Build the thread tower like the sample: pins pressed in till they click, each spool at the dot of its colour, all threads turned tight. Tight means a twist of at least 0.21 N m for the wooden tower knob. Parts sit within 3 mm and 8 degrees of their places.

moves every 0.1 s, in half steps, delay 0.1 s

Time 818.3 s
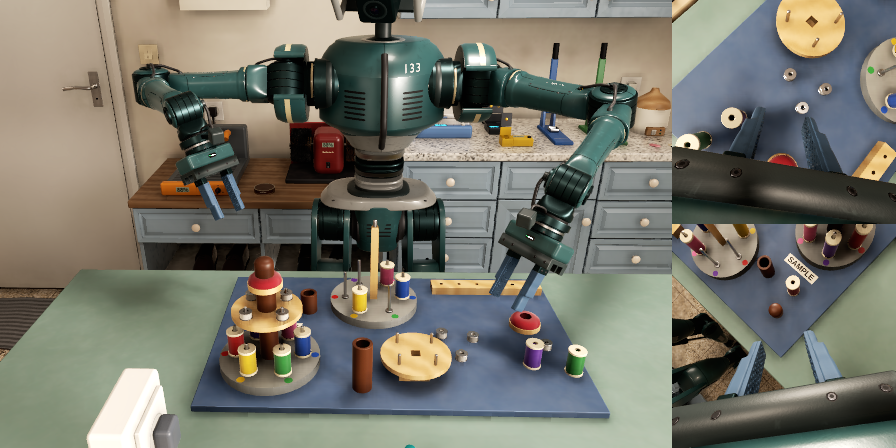C525 R449615515538588472441499419045e394569598 L575637463456587478452499588043e637569538

L561530454
L541526467
L522520478
L508514488
L503506495
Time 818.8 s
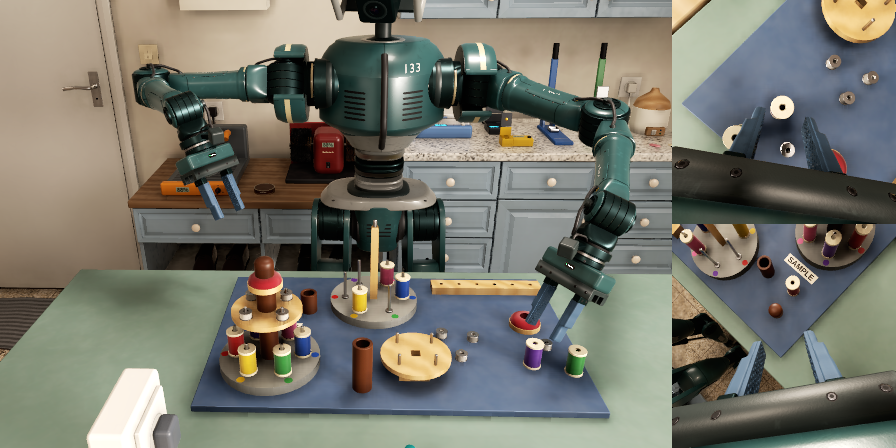C525 R449615515538588472441499419045e394569598 L587643454456587478453499588043e633576535

hold
hold
L500500500
L495512497
L486530493
L480540490
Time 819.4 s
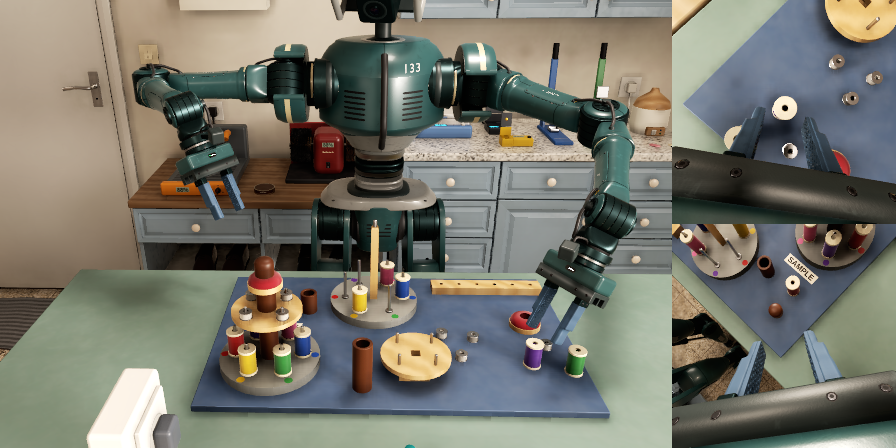C525 R449615515538588472441499419045e394569598 L586644453456587478453499588043e632577534

L480538490
L487528491
L491516496
L496506498
L498502499
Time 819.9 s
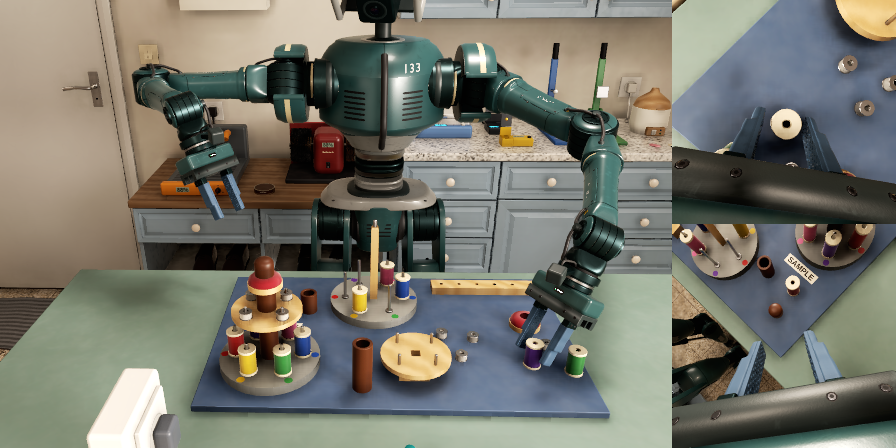C525 R449615515538588472441499419045e394569598 L582653451456587478453499588043e627582532

hold
L500500500500500500460
L500500500500500500460
L500500500500500500460
hold
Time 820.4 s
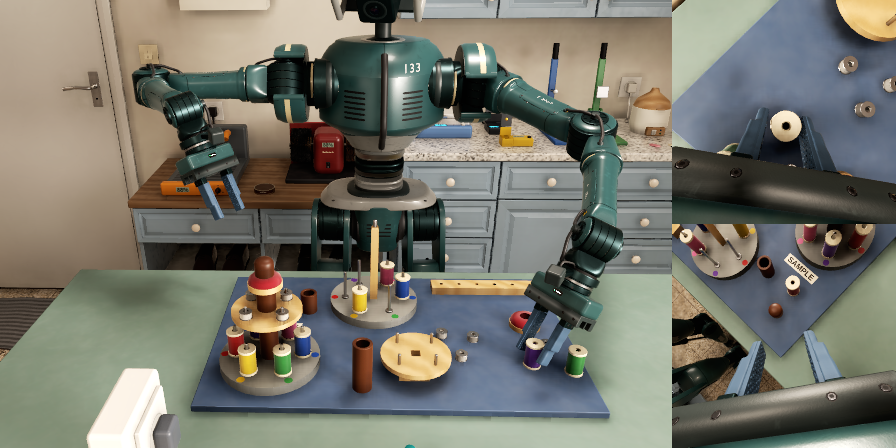C525 R449615515538588472441499419045e394569598 L582653451456587478453499588031e627582531

hold
hold
L499492502
L499478502
L490464511
L475460528
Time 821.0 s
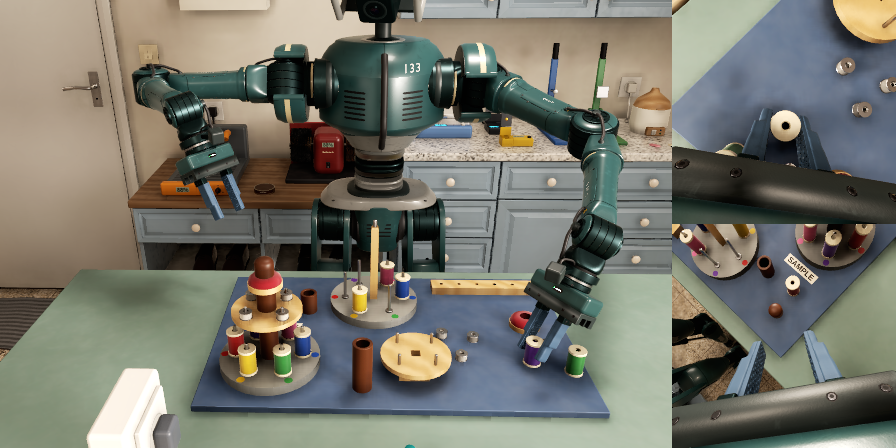C525 R449615515538588472441499419045e394569598 L582651451456587478453499588028e628581532

L461458547
L449458562e531456518
L440456571e529456519
L438458574e524462519
L436460575
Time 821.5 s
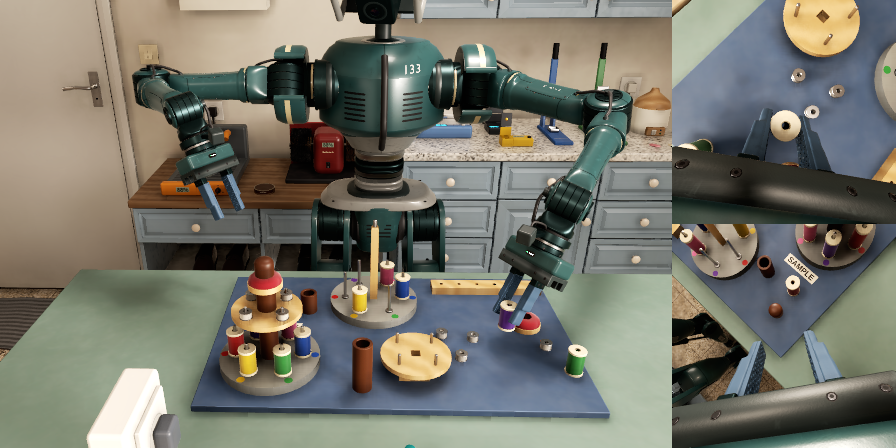C525 R449615515538588472441499419045e394570598 L571640464457587477453499588028e635571536

L436464575
L435466577500500500500
L437466578
L436470580
L436476580
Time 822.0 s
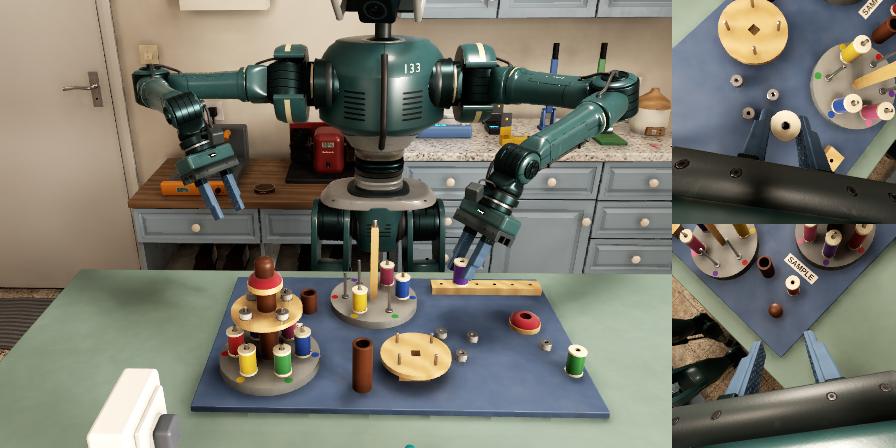C525 R449615515538588472441499419045e394569598 L554630484457587477453500588028e638563538

L434484579e477476484
L434490579
L431500575
L424510567
L417516550
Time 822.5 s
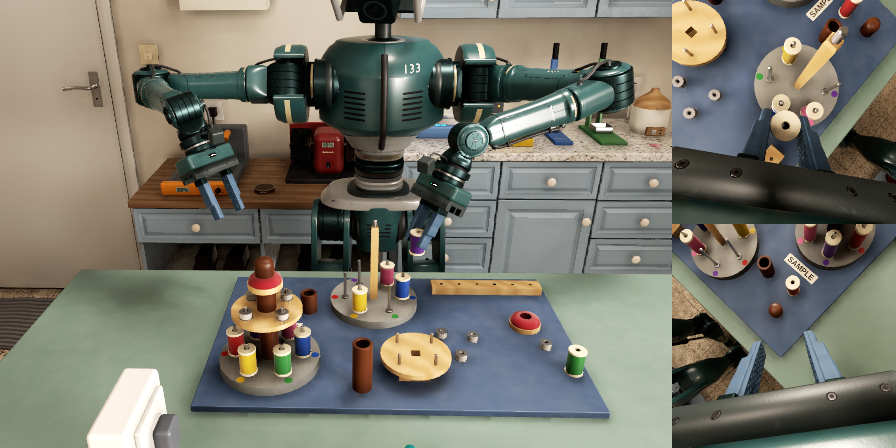C525 R449615515538588472441499419045e394569598 L537626505457587477453500588028e631558534

L410516529
L414516511e416510458
L428514500
L451514496
L472514497
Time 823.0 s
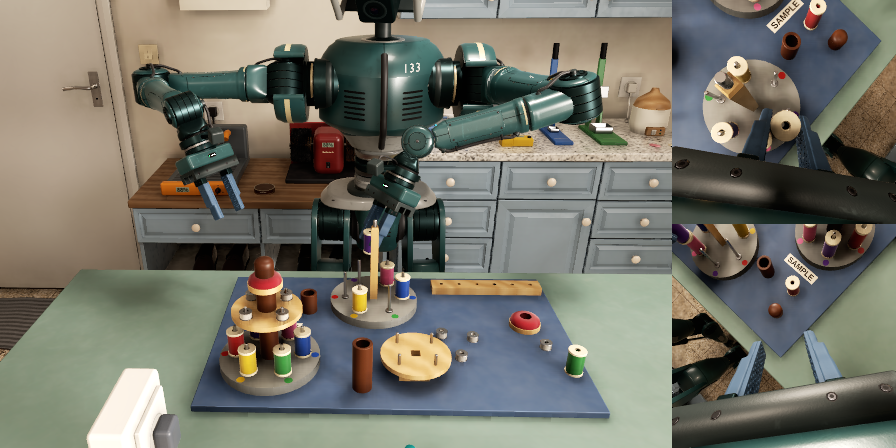C525 R449615515538588472441499419045e394569598 L516630511457587477453500588028e611561523

L487512498
hold
L500502500
hold
hold
L500504500
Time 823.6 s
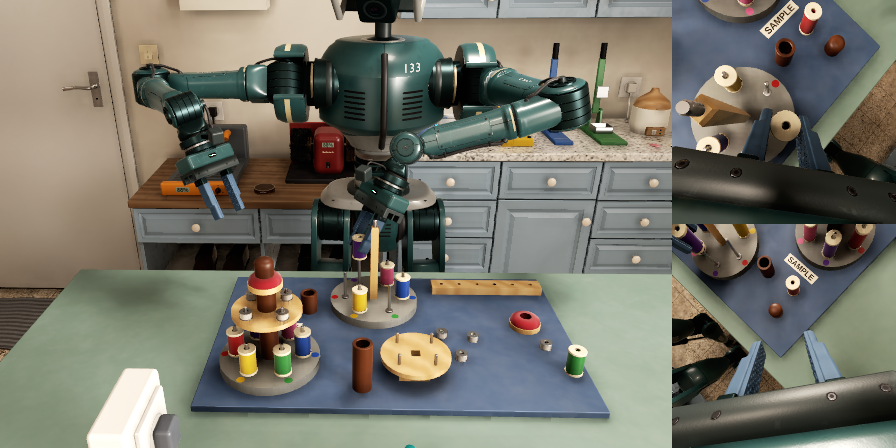C525 R449615515538588472441499419045e394569598 L512633511457587477453500588028e607563521

L500508500
L500512500
L500514500
L500520500
L500526500
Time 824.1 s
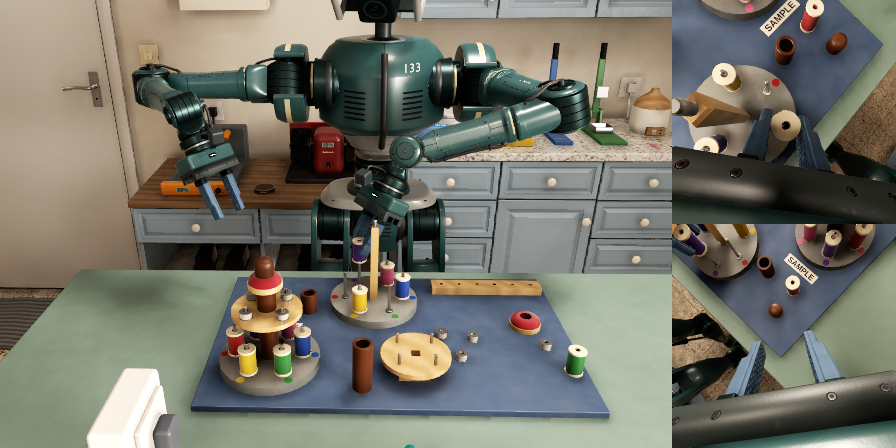C525 R449615515538588472441499419045e394569598 L512635511457587477453500588028e607565521

L500536500
L500542500
L500542500e492520498
L500534500e494518499
L500522500e500514500
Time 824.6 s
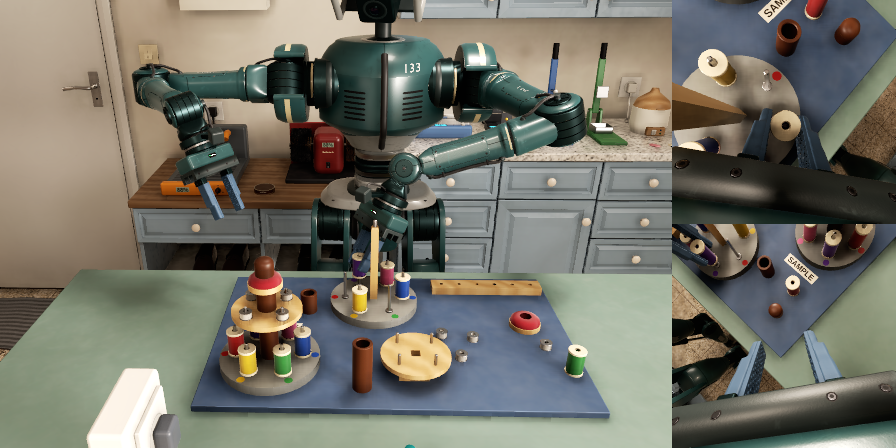C525 R449615515538588472441499419045e394569598 L512645511457587477453500588028e606571521

L500514500e500508500
hold
hold
hold
hold
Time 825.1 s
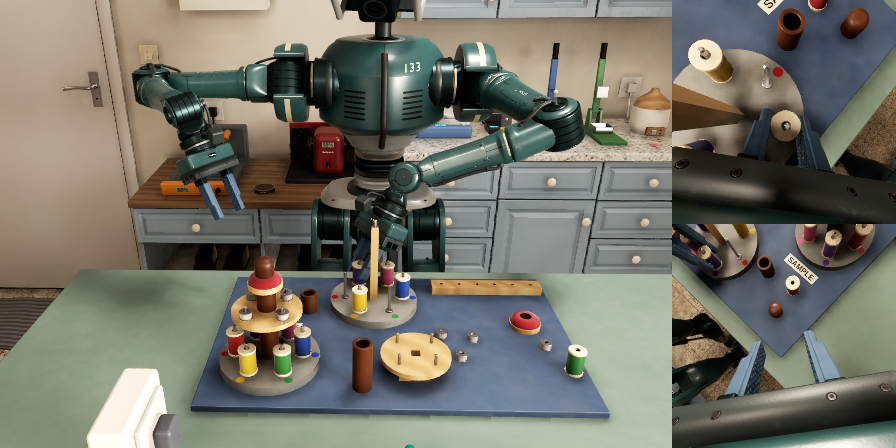C525 R449615515538588472441499419045e394569598 L512648511457587477453500588028e605573521

L500500500500500500511
hold
hold
hold
L502490501
L504470502
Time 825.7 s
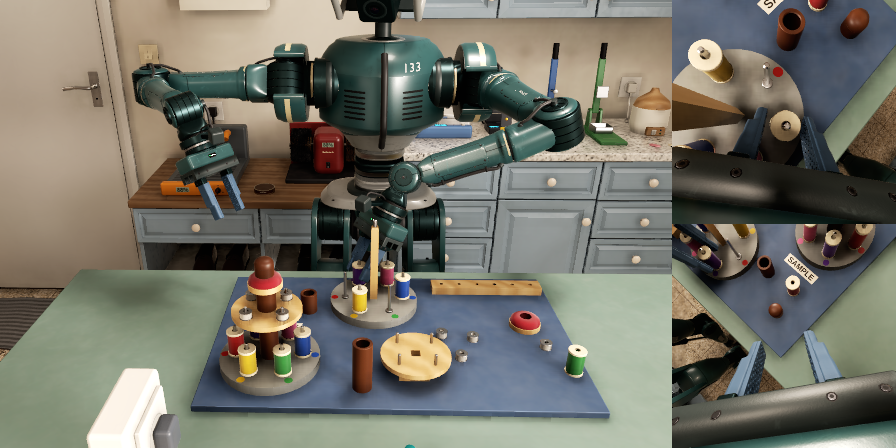C525 R449615515538588472441499419045e394569598 L512648511457587477453500588039e605573521

L514454507500500500504
L530448515
L550452512
L570464499e572466529
L585474482e579466539
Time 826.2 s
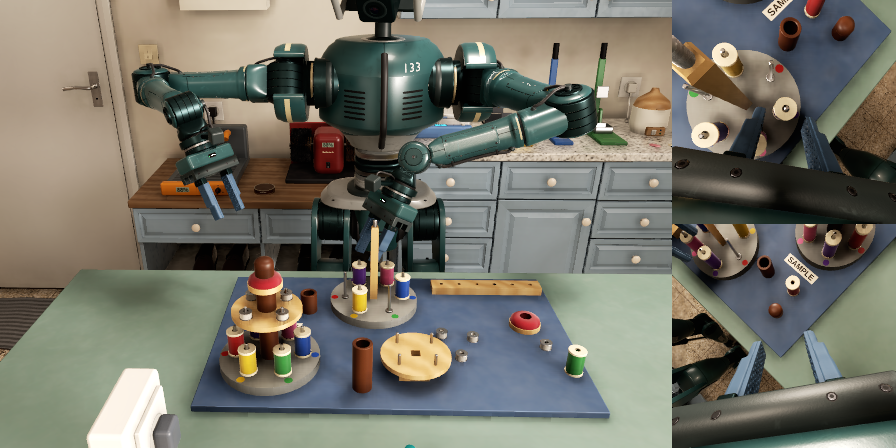C525 R449615515538588472441499419045e394569598 L518637513457587477453500588043e613566523

L593480461
L592486445
L592490436
L588492430
L587494429
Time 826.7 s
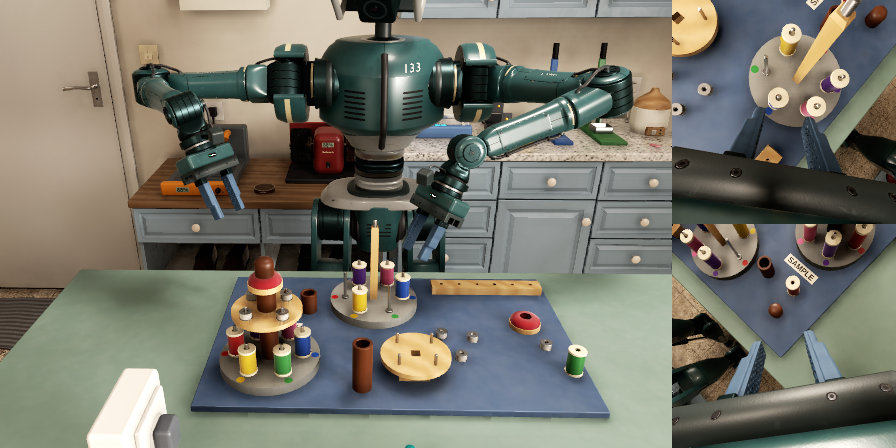C525 R449615515538588472441499419045e394569598 L541632503456587477453499588043e634560535

L587498429
L586498427e529502528
L586500427
L584500426
L584504426
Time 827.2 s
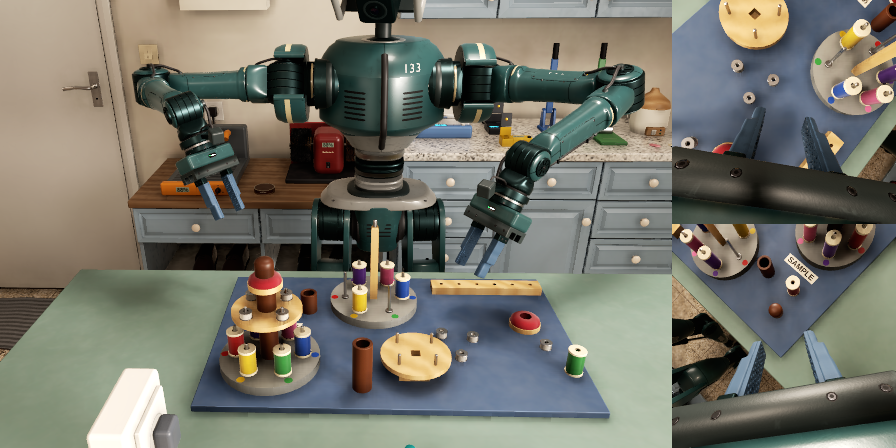C525 R449615515538588472441499419045e394569598 L564631484456587477453499588043e642562543

L584504426
L583510427
L583514427
L580520428
L580528428
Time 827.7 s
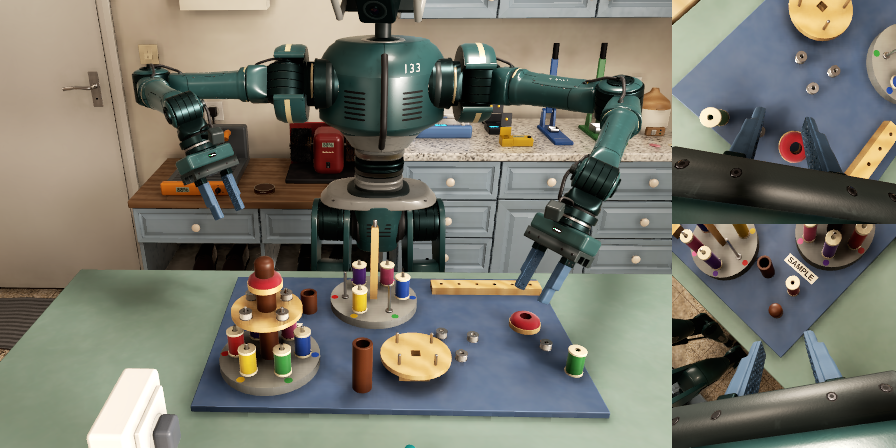C525 R449615515538588472441499419045e394569598 L586633465456587478453499588043e642567542

L571534439
L556536450
L537532462
L516528477
L504518488
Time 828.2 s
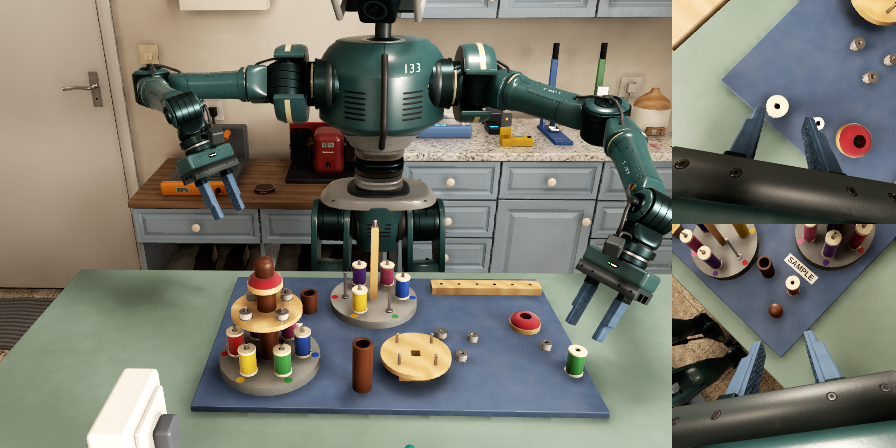C525 R449615515538588472441499419045e394569598 L602641450456587478453499588043e633576535

hold
hold
hold
L489520495
L479538489
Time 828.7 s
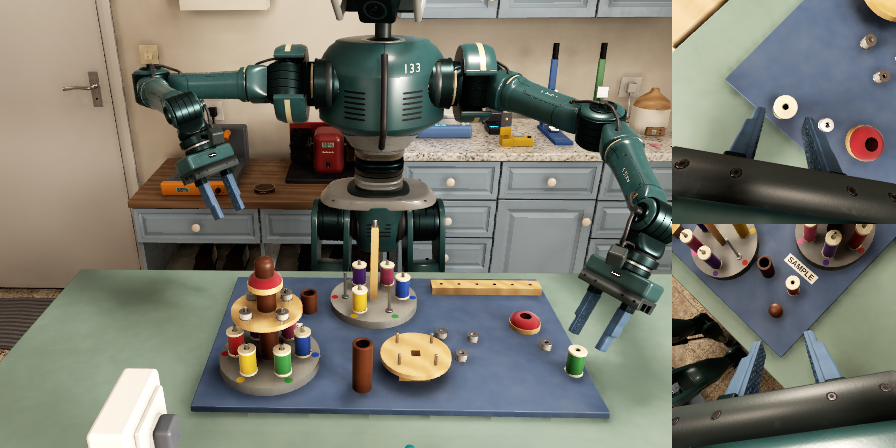C525 R449615515538588472441499419045e394569598 L603644448456587477453499588043e631577534

L477544488
L483534489
L489522495
L495510497
L496504498
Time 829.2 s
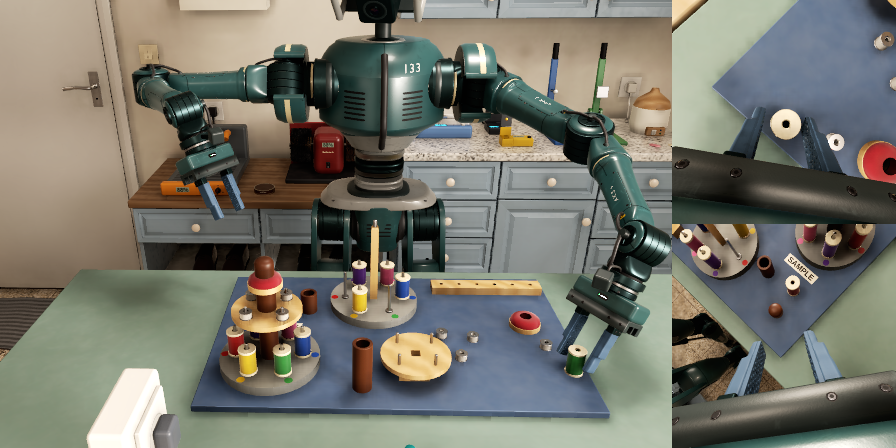C525 R449615515538588472441499419045e394569598 L598653446456587477453499588043e625582530

hold
hold
L502500501500500500460
L502500501500500500460
L500500500500500500460
hold
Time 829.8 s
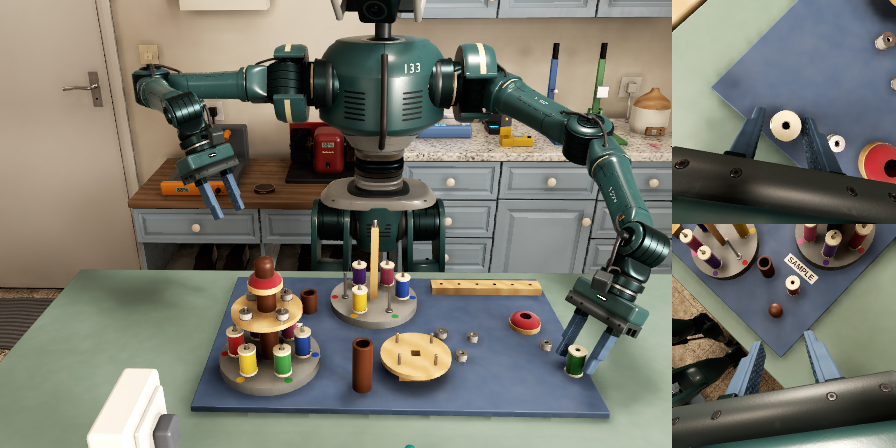C525 R449615515538588472441499419045e394569598 L598653446456587477453499588043e625583530

hold
L500500500500500500460
hold
hold
L500498500
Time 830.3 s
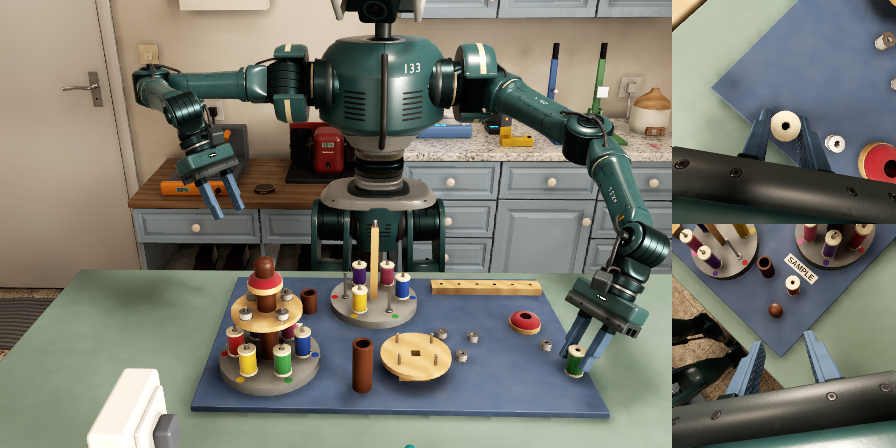C525 R449615515538588472441499419045e394569598 L598653446456587477453499588028e625583530

L500484500
L495470502
L478462509
L455464518e522462509
L434462530
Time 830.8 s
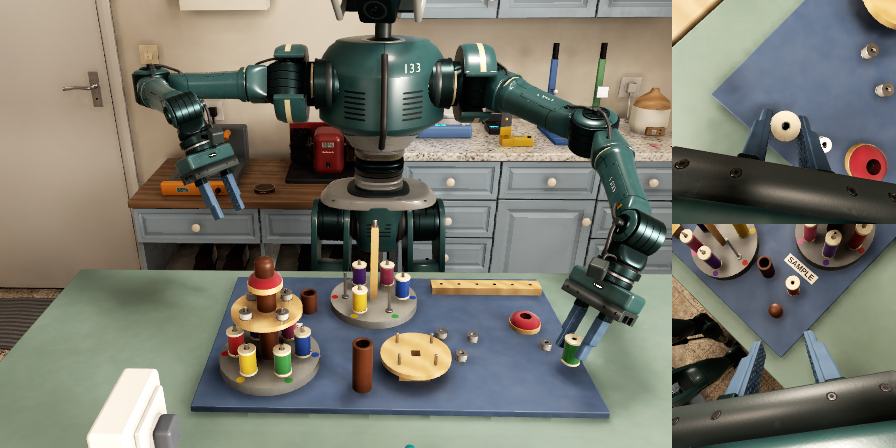C525 R449615515538588472441499419045e394569598 L595647447457587477453500588028e627579531

L419460538
L412460541
L413462544
L412462548
L413464548
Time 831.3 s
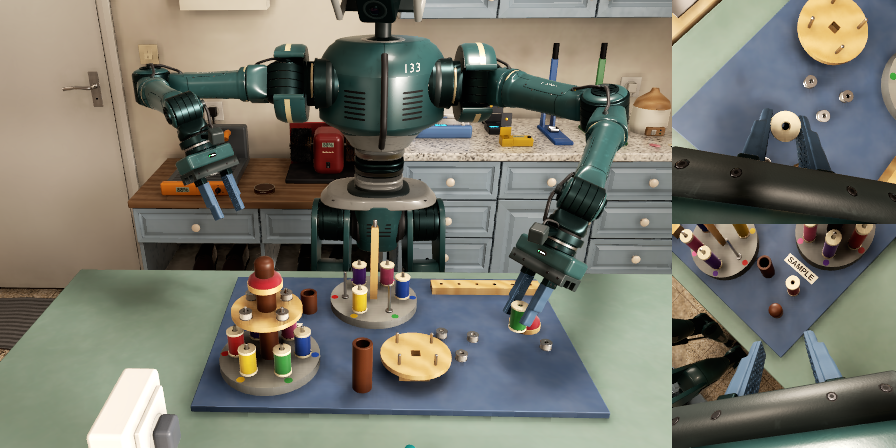C525 R449615515538588472441499419045e394569598 L573637458457587477453500588028e632569533

L414468551
L413470553
L414474556
L412478555e471464486
L412486555e461466480
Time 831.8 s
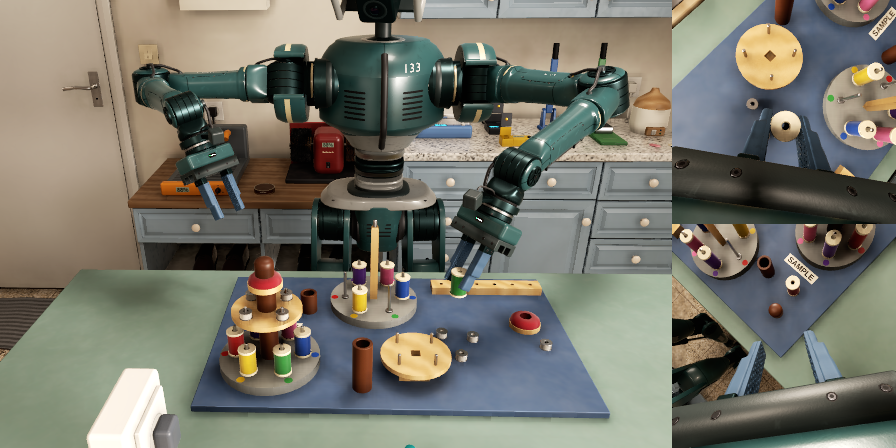C525 R449615515538588472441499419045e394569598 L550629472457587477453500588028e629560532

L413490553e458468481
L414496551
L424504545
L441514533
L460522522
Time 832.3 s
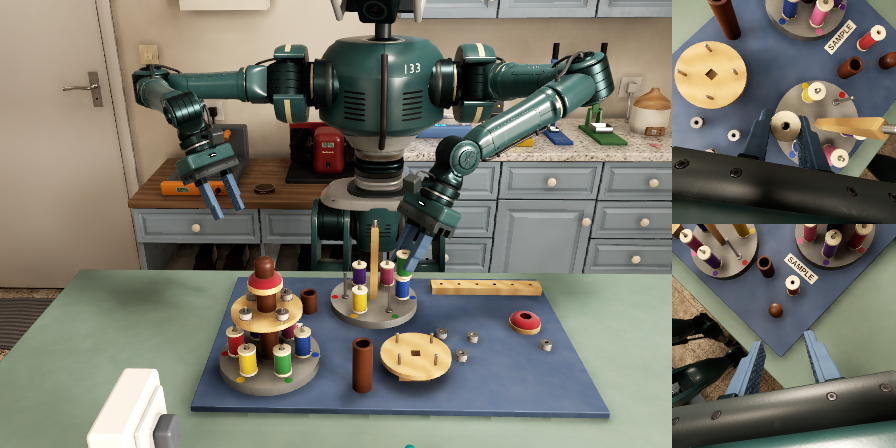C525 R449615515538588472441499419045e394569598 L529628484457587477453500588028e618553527

L479526512
L493522505
L500514500
hold
hold
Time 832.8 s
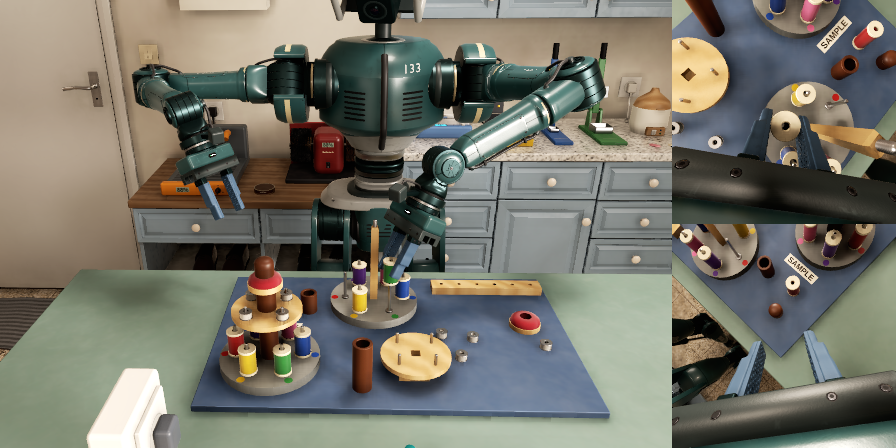C525 R449615515538588472441499419045e394569598 L525633486457587477453500588028e613555524

hold
L500504500
L498508499
L498512499
L499512497
L500518500
